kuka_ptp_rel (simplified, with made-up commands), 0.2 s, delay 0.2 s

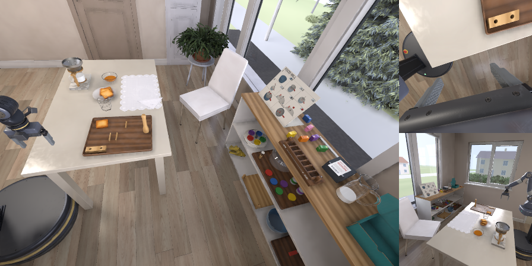R joints 14 26 101 0 52 -92, 432 -93 213, 1 0 -100, 98 -21 1, 104. Torso joints 518. Base. Camera 834 -841 942, 36 57 -74, 90 -42 11

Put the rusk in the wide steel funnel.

SET_base({forward 3.4, left 42.1, turn_left 0.51})
